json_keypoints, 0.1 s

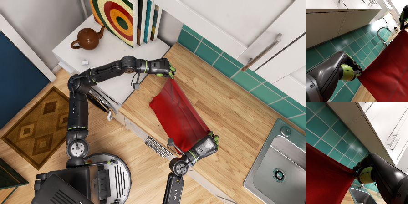R 659 200 1190, 72 36 -59, 52 28 81, 0, tips 14 40 124, 26 48 125, 3 45 125, -10 43 56, -22 42 51. L 518 513 1191, 66 -7 -75, -75 9 -66, 0, tips 15 -40 125, 24 -48 125, 6 -49 126, -10 -43 56, -22 -42 51. Camera 279 129 2083, 14 28 -95, 98 -14 10
{"right": {"points": [572.1, 157.1, 1261.4, 653.5, 197.2, 1182.2, 664.0, 202.7, 1198.3], "thumb": [14.3, 40.0, 124.1], "index": [25.8, 48.4, 125.2], "middle": [2.7, 45.4, 124.8], "ring": [-10.0, 42.9, 56.0], "little": [-21.8, 42.0, 51.0]}, "left": {"points": [438.9, 521.9, 1281.0, 510.3, 514.0, 1184.3, 525.2, 512.2, 1197.5], "thumb": [14.9, -39.6, 125.5], "index": [24.4, -48.1, 124.9], "middle": [5.5, -49.2, 126.2], "ring": [-9.8, -43.1, 56.2], "little": [-21.9, -41.8, 51.1]}}

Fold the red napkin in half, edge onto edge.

{"right": {"points": [572.5, 159.2, 1262.2, 653.9, 198.8, 1182.8, 664.5, 204.2, 1198.9], "thumb": [17.0, 57.8, 117.2], "index": [21.2, 39.0, 121.2], "middle": [4.9, 39.0, 121.4], "ring": [-10.1, 43.1, 55.8], "little": [-21.1, 41.1, 51.7]}, "left": {"points": [443.4, 525.7, 1281.2, 514.9, 518.1, 1184.6, 529.8, 516.4, 1197.8], "thumb": [16.2, -52.6, 121.4], "index": [22.7, -44.0, 123.3], "middle": [5.3, -43.5, 123.4], "ring": [-9.9, -43.2, 55.9], "little": [-21.6, -41.8, 51.2]}}
